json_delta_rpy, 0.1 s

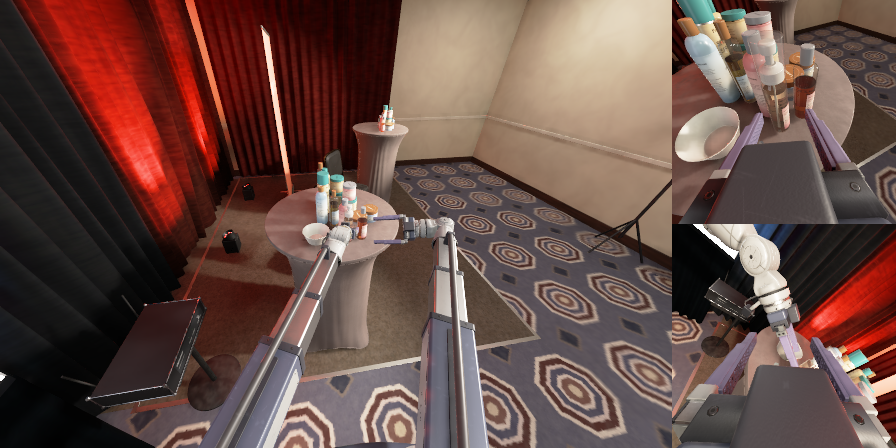R 699 -278 200, 31 94 -16, 78 -15 61, 80. L 823 -198 128, 82 -33 -47, -38 -93 0, 62. Camera 48 -15 718, 80 -13 -58, -16 -99 0

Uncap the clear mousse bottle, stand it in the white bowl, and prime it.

{"right": {"position": {"x": 0.4, "y": -0.5, "z": -5.7}}, "left": {"position": {"x": -0.4, "y": 0.3, "z": -9.3}, "rotation": {"roll": 0.1, "pitch": 0.3, "yaw": 0.0}}}
